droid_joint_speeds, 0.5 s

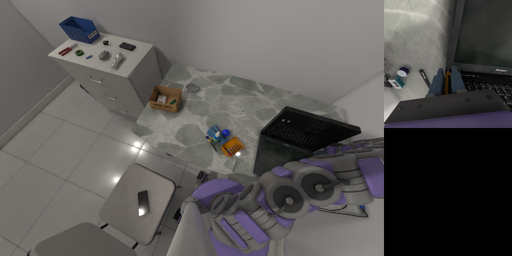R joints 13 21 17 13 -5 18 -71, 601 -349 60, 22 4 -98, -45 89 -7, 19. Torso joints 18. Base. Camera 26 173 796, 38 24 -89, 54 -84 0

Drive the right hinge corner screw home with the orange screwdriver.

[0.06, 0.00, -0.01, 0.02, 0.12, -0.04, -1.15, 1.00, 0.000, 0.001, 0.000, 0.000]
